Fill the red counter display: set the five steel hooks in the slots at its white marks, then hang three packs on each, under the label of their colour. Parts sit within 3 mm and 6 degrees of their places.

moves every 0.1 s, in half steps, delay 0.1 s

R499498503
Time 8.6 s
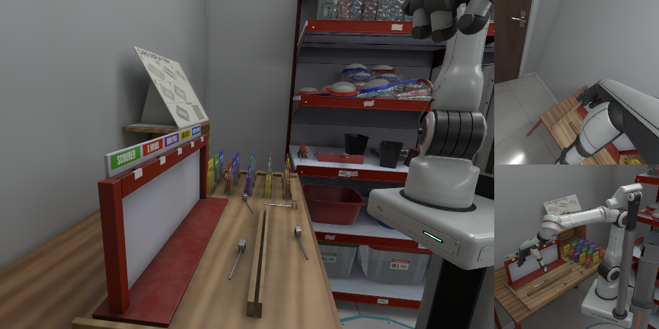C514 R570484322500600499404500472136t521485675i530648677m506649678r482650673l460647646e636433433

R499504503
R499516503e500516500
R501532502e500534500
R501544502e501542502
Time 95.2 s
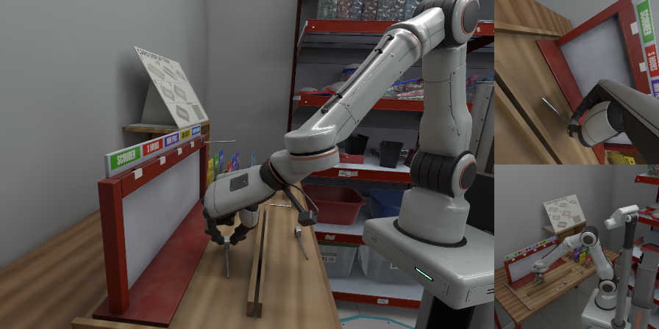C514 R494580389491588546401495490000t522551676i523580678m509562591r486559581l469559573e605461407

R484426480495468498500
R477418470494458496500
R475420466494458496500
R477432470494464496500
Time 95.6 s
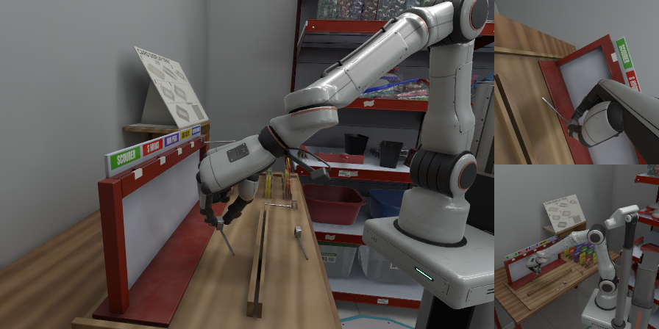C514 R489563382481590540407497462000t522551676i523580678m509564589r485560580l469559572e613458413

R475438471492468496500
R473442471492470496500
R475444473495470498500
R475446473497470497500
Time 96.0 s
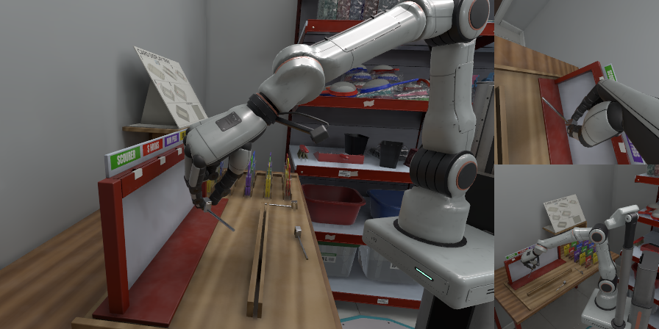C514 R483550375475591532419498441000t522551676i523580678m509564589r485560580l469559572e614458414

R475446471496468495500
R472444470494468494500
R469440466494466494500
R462434460495460493500
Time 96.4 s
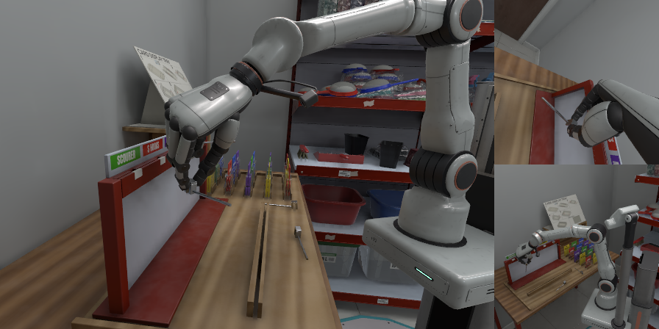C514 R477538368471593524436500423000t522551676i523580678m509564589r485560580l469559572e608459413

R457430456495456493500
R455436459495454493500
R456446465495456493500
R459466474495460493500
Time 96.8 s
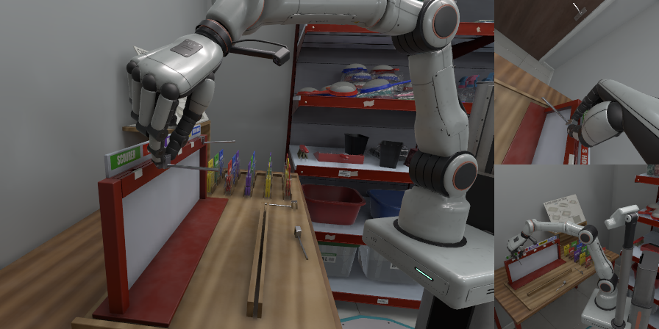C514 R467524358469594513466502406000t522551676i523580678m509564589r485560580l469559572e592466410

R462488484497464492500
R474504492498476494500
R485510499497488497500
R494506502
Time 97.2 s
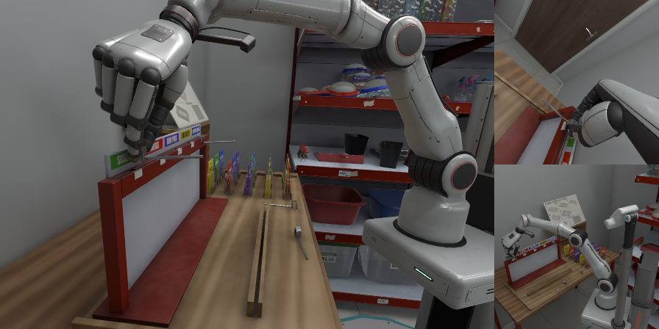C514 R461523355471595506485502401000t522551676i523580678m509564589r485560580l469559572e579474408

hold
R503500501500500500500
hold
hold
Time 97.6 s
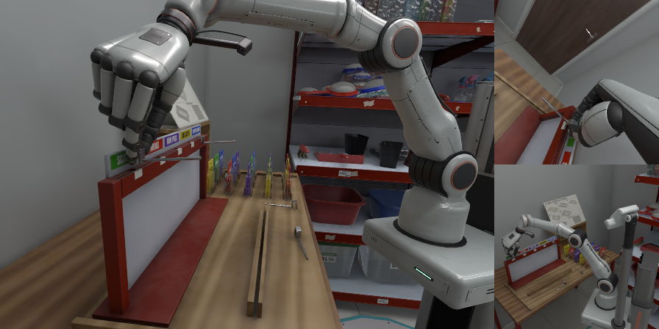C514 R460524355471595506485501401000t522551676i523580678m509564589r485560580l469559572e578475409

Rt503512496r500501499
R501498502
R499500503501498497500
R499502503502498495500
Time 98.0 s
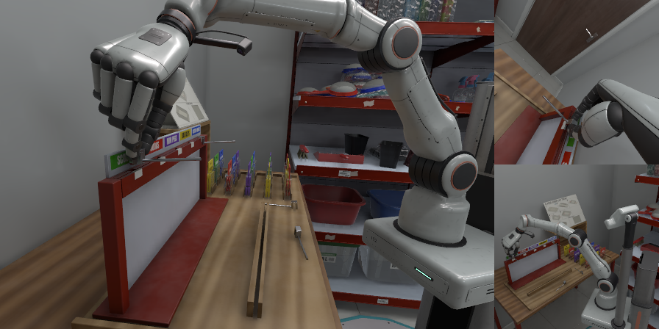C514 R460524355471596506486502401000t523551676i523581678m509564589r486561579l469559572e577475408

R499506503502498493500
R498506501502498495500
R499508503
R503506501
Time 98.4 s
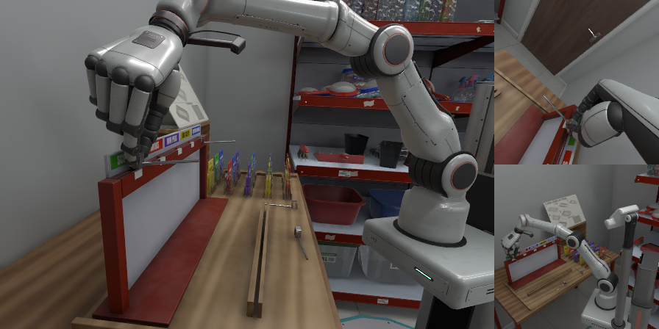C514 R460526355475596507487504401000t523551676i523581678m509564589r486561579l469559572e574478408

R503506501
R501508502
R501510502
R503508501
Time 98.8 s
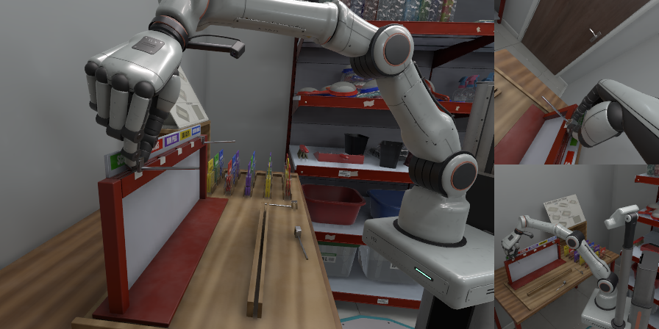C514 R459528355475597507487504401000t523551676i523581678m509564589r486561579l469559572e574478408

R503504501t501511497
R503504501
hold
R503498501
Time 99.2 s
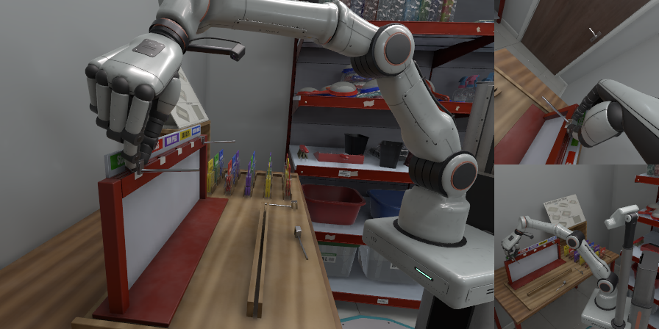C514 R460528355475596507487504401000t523550676i523580678m509564589r486561579l469559572e574478408

hold
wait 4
Rt501506498i501494498
Rt500501500i500499500
Rt500499500i500501500
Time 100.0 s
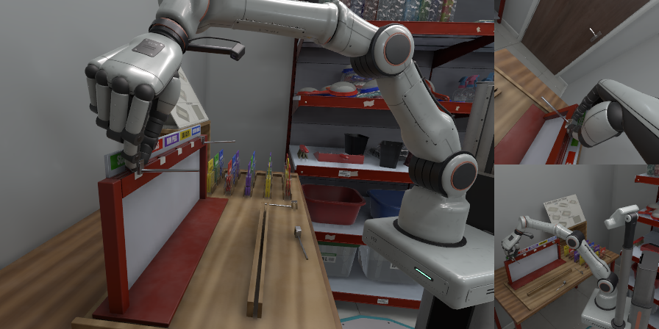C514 R460528355475596507487504401001t523550676i523580678m509564589r486561579l469559572e574478408

Rt500499500i500502500
Rt500498500i499503500
Rt500498500i499503500
Rt500492500i499510500m500500503r500498503l500499502
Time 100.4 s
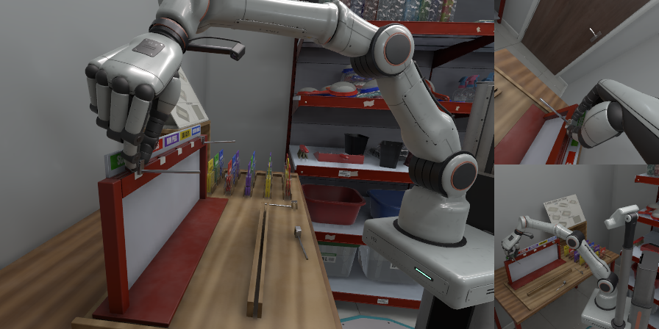C514 R460528355475596507487504401005t522547677i523583678m509564589r486561579l469559572e574478408

Rt499494500i498512500m500500506r500497509l501497508
Ri498511500m500499506r500499507l501498505
Ri498507500m500498510r500499504l502497505
Rm499500506r500500503l501498504
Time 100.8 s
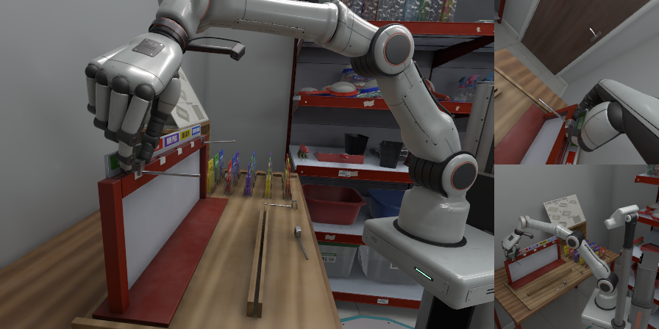C514 R460528355475596507487504401016t522541677i521594678m509563595r486558587l469557578e574478408

Rm499502505l501498504
R501498502i500499500m500500503r500500503
R501494502i500498500m500500503r500500503l500500502
R501486502498500501500i501496500m500500503r500500503
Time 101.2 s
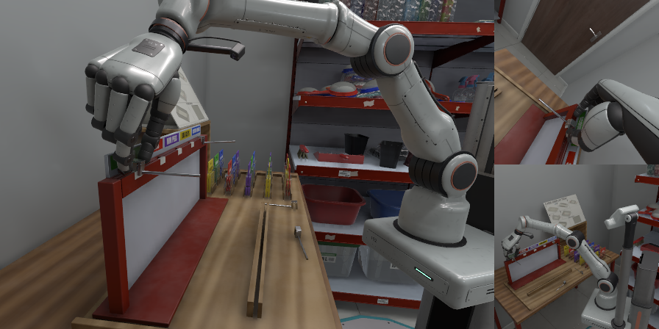C514 R460528355475596507487504401017t522541677i521597678m509562602r486558590l470554582e574478408

R502472499i501495500m500500503r500500503l500501502
R499468492494500500500i500496500r500499502
R494474479485500501500
R494490477484500502500
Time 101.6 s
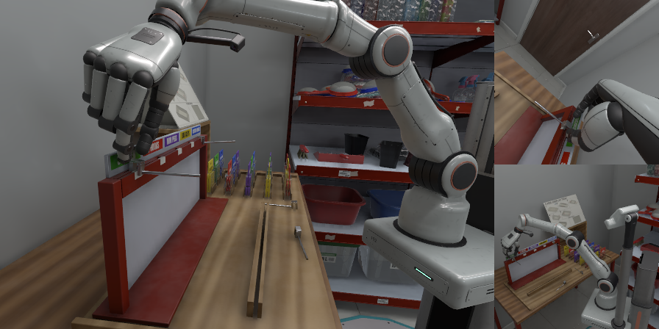C514 R459523353474597503487500401015t521541677i522592678m509562605r486557593l469555584e573479408

R497504480488500502500
R500514487
R500518494498500501500
R502518499
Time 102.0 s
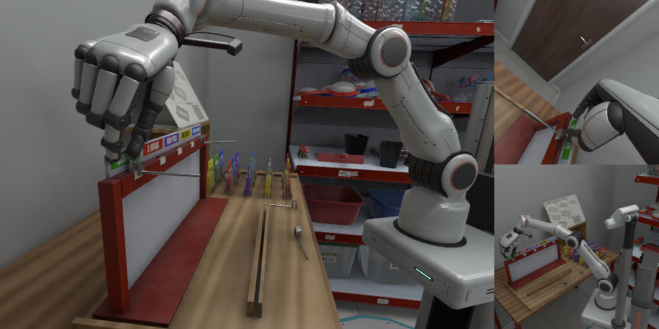C514 R458525349474596497487493401015t521541677i521592678m509562605r486557594l469555584e573479408

R503514501
R503506501
hold
hold
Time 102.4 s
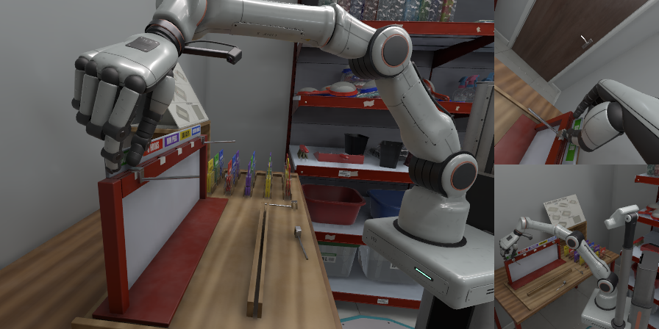C514 R458527349474596497487493401014t521541677i521592678m509562605r486557594l469555584e573479408

R503494501t501494500i500505500
R505486502t501487500i500510500
R511474507t501482500i500515500
R521466516t500483500i500517500
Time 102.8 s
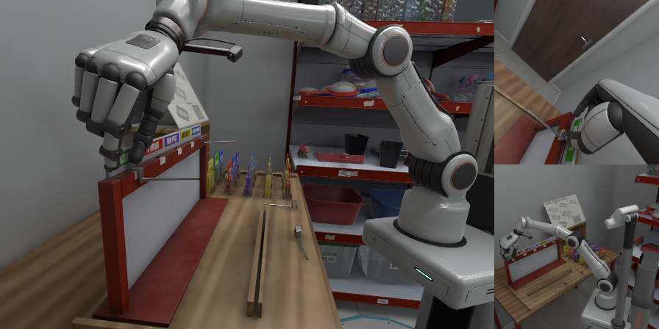C514 R459524349474596496487493401031t522530677i522601678m509562606r486557594l469555584e574478408

R538474535i500513500
R552484551
R552488550
R541490538
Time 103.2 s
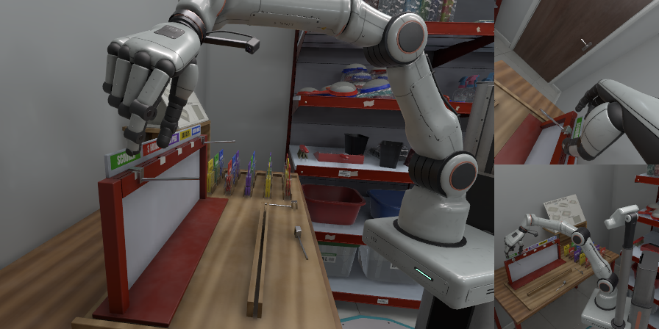C514 R468520358473596496487492401048t522519677i522614678m509562605r486557594l469555584e585469413

R522494520
R507498508
hold
hold
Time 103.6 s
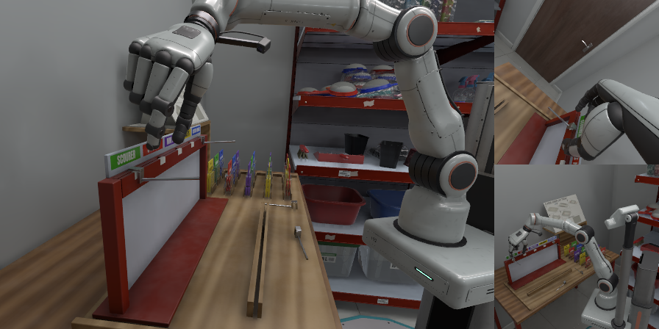C514 R471520361474596496487493401048t522519677i522614678m509562606r486557594l469555584e588468414

hold
hold
R503496501
hold
hold
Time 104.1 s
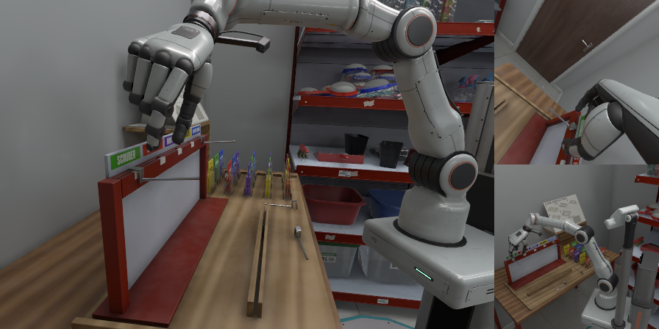C514 R471520361474596496487493401048t522519677i522614678m509562606r486557594l469555584e588468414

hold
R503494501
R503486501e500488500
R503474501e500474500
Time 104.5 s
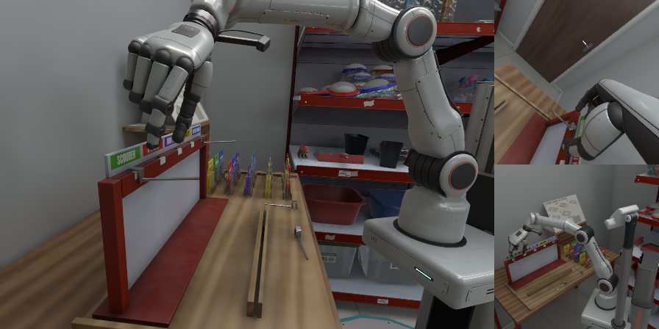C514 R471519361474596496487493401048t522519677i522614678m509562606r486557594l469555584e588467414

R503462501e498464501
R503452501e498462501
R503450501e498462501
R503456501e498462501
